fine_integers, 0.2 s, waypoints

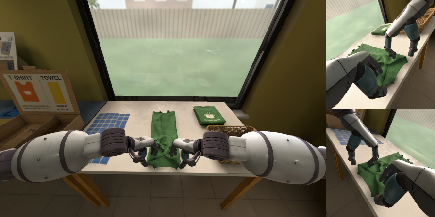R 542 -73 46, -8 15 -99, 88 48 1, 49, tips 21 23 154, 30 93 155, 6 93 155. L 552 69 44, -9 -13 -99, -86 51 1, 49, tips 22 -23 153, 30 -93 154, 6 -93 154. Base. Head 0 35. Camera 233 0 581, 82 0 -57, 0 -100 0
54208,-7277,4586,-15202,-25790,-1420,4939,2139,2340,15365,2981,9329,15485,573,9309,15464,55167,6902,4353,14848,-26045,1036,4946,2159,-2321,15330,3005,-9310,15431,564,-9303,15430,0,0,0,-2,6094

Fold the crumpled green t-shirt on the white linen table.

54207,-7284,3285,-15185,-25820,-1378,4960,2153,2332,15367,2977,9301,15482,576,9315,15460,55171,6902,3052,14852,-26062,1054,4977,2183,-2355,15332,3001,-9318,15428,569,-9261,15424,0,-13,0,-9,6093
